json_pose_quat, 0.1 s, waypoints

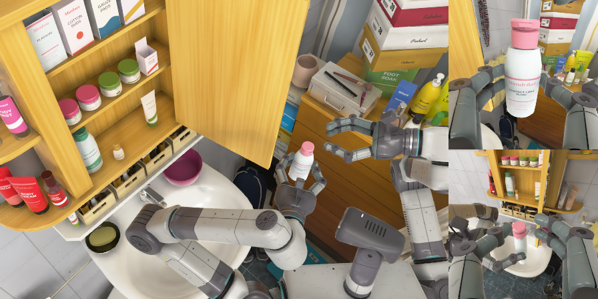R 356 95 1485, 32 90 -31, 94 -34 1, 30, tips 0 -24 145, 12 23 147, -12 23 147. L 357 140 1379, 94 -34 -9, -34 -94 0, 40, tips 0 28 145, 12 -29 146, -12 -30 146. Camera -181 400 2213, 57 -7 -82, -6 -100 4
{"right": {"position": [0.356, 0.095, 1.485], "rotation": [0.337, -0.660, -0.467, -0.482], "gripper": 0.030, "thumb": [0.000, -0.024, 0.145], "index": [0.012, 0.023, 0.147], "middle": [-0.012, 0.023, 0.147]}, "left": {"position": [0.357, 0.140, 1.379], "rotation": [0.114, 0.727, -0.128, 0.665], "gripper": 0.040, "thumb": [0.000, 0.028, 0.145], "index": [0.012, -0.029, 0.146], "middle": [-0.012, -0.030, 0.146]}}

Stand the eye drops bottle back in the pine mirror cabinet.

{"right": {"position": [0.356, 0.096, 1.484], "rotation": [0.336, -0.661, -0.466, -0.483]}, "left": {"position": [0.357, 0.166, 1.379], "gripper": 0.026, "thumb": [0.000, 0.004, 0.137], "index": [0.012, -0.009, 0.140], "middle": [-0.012, -0.010, 0.141]}}
